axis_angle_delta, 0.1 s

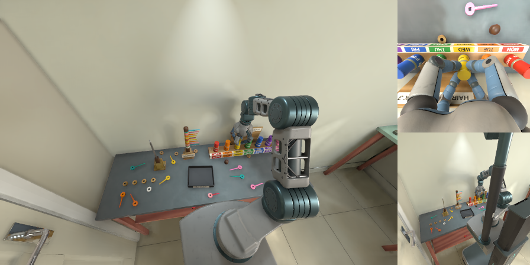R 504 -230 107, 0 0 -100, 77 63 0, 21, tips 0 -20 155, 21 0 156, 0 20 156, -19 0 156. Base. Camera 17 145 788, 66 -16 -73, -23 -97 0

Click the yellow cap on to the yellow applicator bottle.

position: 0.0 0.0 -0.5; gripper: 1.3; thumb: 0.0 -0.1 0.0; index: 0.1 0.0 0.0; middle: 0.0 0.1 0.0; ring: -0.1 0.0 0.0
base: 0.0 0.0 0.0
